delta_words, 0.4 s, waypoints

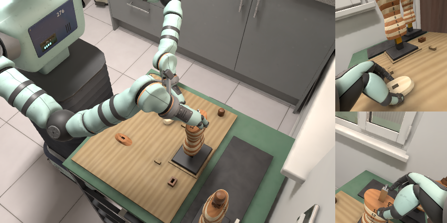R 78 722 475, 25 89 38, 83 1 -56, 31, tips 13 9 104, 13 69 105, 6 37 62. L 13 950 656, -26 89 -37, -82 1 58, 21, tips 13 -15 105, 13 -60 106, 6 -37 58. Base. Camera 983, 0 82 57, 100 1 0

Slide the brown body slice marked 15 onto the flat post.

R left 39 down 6 near 37 ccw 7 close 1t500500501i500500500m500501499 L right 21 up 68 near 21 close 15t500492499i501508499m500500496 B500500500
